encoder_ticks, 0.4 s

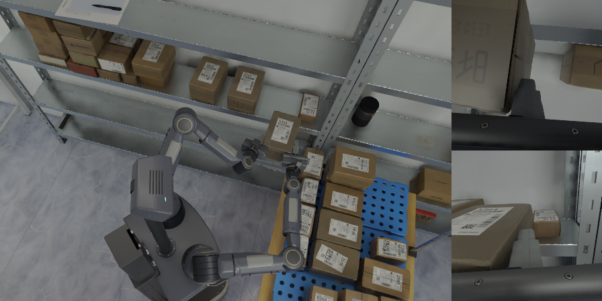R joints 28 84 75 79 -1 -4 86, 716 37 1129, 69 72 4, 72 -70 1, 0. L joints -4 39 29 107 62 -76 -57, 599 147 1133, 84 42 -34, -47 88 -6, 0. Torso joints 577. Base. Camera -63 -460 2583, 29 39 -87, 83 -56 2
2364,2999,2906,2941,2035,2002,3032,0,2007,2493,2381,3264,2749,1183,1404,0,577,0,0,2048

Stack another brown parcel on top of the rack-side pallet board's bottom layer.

2360,3007,2914,2956,2030,2018,3028,0,2002,2500,2383,3255,2732,1194,1406,0,577,9,8,2016
